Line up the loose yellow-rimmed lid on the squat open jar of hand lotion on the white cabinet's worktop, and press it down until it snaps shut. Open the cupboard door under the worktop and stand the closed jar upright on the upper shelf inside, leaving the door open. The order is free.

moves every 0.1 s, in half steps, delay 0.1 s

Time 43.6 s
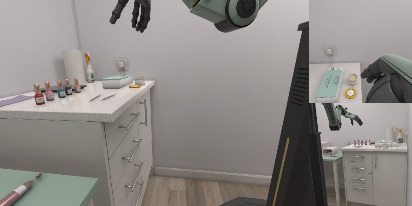C515 R470464417450581531547496588115t519487648i527625649m505626650r484626645e559467382

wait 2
Ri501500500m501500500r500488501
Ri502500500m502500500r500451492
Ri503500500m502500500r502430465
Rm502500500r503442438
Rr503474446
hold
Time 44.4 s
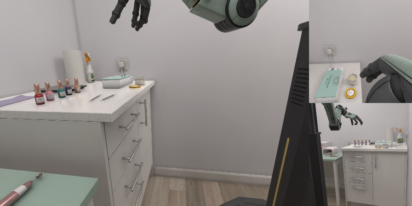C515 R470464417450581531547496588115t519487647i530625649m507626650r486553609e559467382

Rr500500492
Ri500499500r500500498
R507514508500496500500t500504501i500494501m500496500
R513538522499492502500t500507501i500491501m500493500
R522560536499488502500t500510501i500489500m500490500
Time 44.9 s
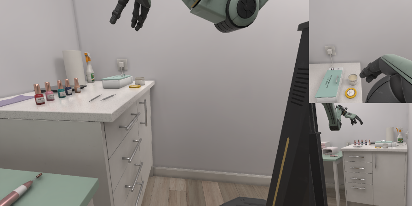C515 R471465417450581530546496589115t520488648i530622650m508625650r486548580e560469382

R528572543498486504500t500510500i500490500m500490500
R530580547498484504500t500510500i500490500m500489500
R530582547500482504500t500510500i500490500m500489500
R529584544501484503500t500510500i500489500m500489500
R530584547499484502500t500511500i500489500m500490500
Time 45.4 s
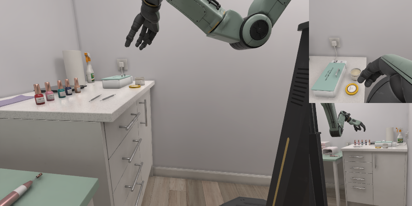C515 R478485429444580521533498594083t520504649i530605650m508608650r486548580e579483390

R529582548498486504500t500511500i500490500m500490500
R530582547500486504500t500510500i500490500m500489500
R530584547501488503500t500510500i500489500m500489500
R528584547501488503500t500509500i500495500m500489500
R526584547499490502500t500510500i500495500m500495500
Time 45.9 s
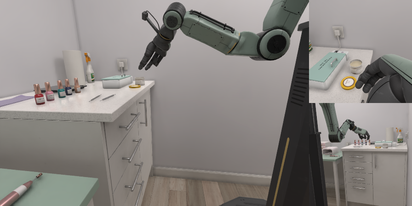C515 R485508441440579513520499598050t520520649i530588650m508591650r486548580e599492396

R528584547499490502500t500503500i500496500m500495500
R528584547501492503500t500503500
R528584547501494503500t500502499
R526584547501494503500t500511498i500495499m500495499r500500497
R526584547501494503500t500502500i501500500m500499500r500500499
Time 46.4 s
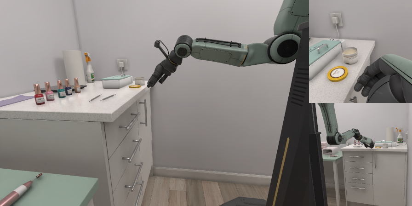C515 R492531454437578507511500599034t520529649i530581650m508582650r486548580e612495398

R524582546501496503500t500504499i500498499m500497499r500500499
R523578543500498500500t500496501i500503500m500502500r500500501
R519568538500498500500r500500501
R515554532502498501500
R512536521
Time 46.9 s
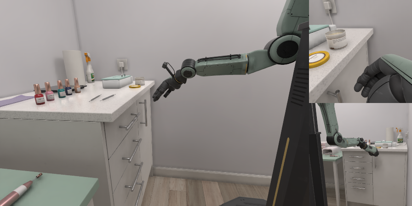C515 R499553466436576503506501600030t520531648i530581650m508581649r486548579e614495400

R504514509
hold
hold
R496502498
R487520500
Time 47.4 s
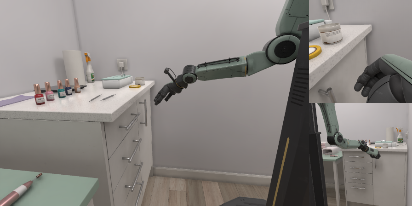C515 R500558468435576504506500600032t520531649i531582650m508582649r486548579e614495400

R473540500
R462552499
R458554499
R456546498
R457536501
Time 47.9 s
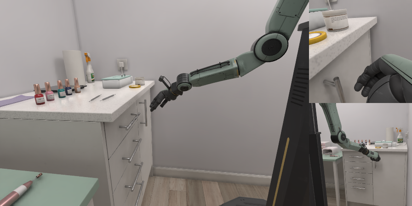C515 R492569468435576504506500600032t520530649i531582650m508582649r486548579e603492405

R462526501
R468518502
R481510502
hold
hold
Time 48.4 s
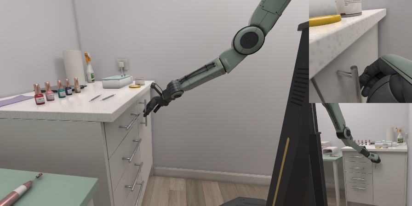C515 R483575469435576504506500600032t520530649i531582650m508582649r486548580e587485410

hold
Rt500502500m500499500
Rt500505500i500496500m500496500
Rt500505500
Rt500505500i500496500m500496500
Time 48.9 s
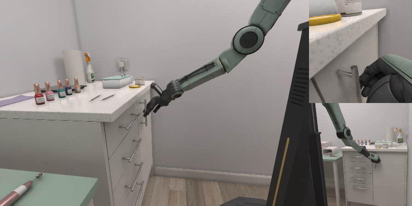C515 R483575469436576504506500600029t520532649i531581650m508580650r486548579e587485410

Rt500504500i500496500m500496500
Rt500504500i500496500m500496500
Rt500504500i500496500m500496500
Rt499504500i500496500m500496500
Rt499504500i500496500m500496500
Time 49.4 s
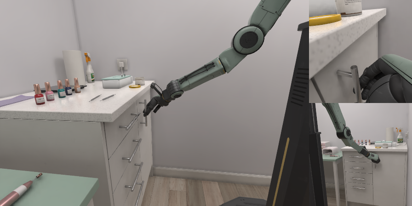C515 R483575469436576504506500600015t520539649i531574650m508574650r486548580e587485410

Rt500504500i500496500m500496500
Rt500504500i500496500m500495500
Rt500502500i500495500m500501500
Rt500499500i500495500
Ri500495500
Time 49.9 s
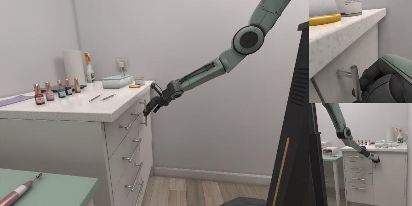C515 R483575469436576504506500600007t519543649i531568650m508570650r486548579e587485410

Rt501507498i499498499m500496499
Rt502519494i498493497m500491497r500500497
R503500499t502524491i498491495m499489495r500500496
R512498499t503525490i498489495m499488494
R524498501r500500497
